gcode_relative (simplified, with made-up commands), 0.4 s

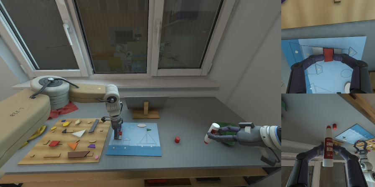R 440 -219 193, 50 48 -72, -68 73 1, 19, tips 0 -17 146, 0 18 146. L 448 249 12, 0 0 -100, 98 22 0, 18, tips 0 19 130, 0 -16 131. Base. Head 14 31. Camera 117 21 548, 82 21 -52, 25 -97 0

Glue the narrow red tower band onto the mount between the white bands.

T1 G91 G1 X0.0 Y0.0 Z0.0 A0.0 B0.0 C0.0 S3.5
T2 G91 G1 X0.0 Y0.0 Z0.0 A0.0 B0.0 C0.0 S25.9
T2 M100 (thumb) 0.0 6.0 1.3
T2 M100 (index) 0.0 -6.2 1.5
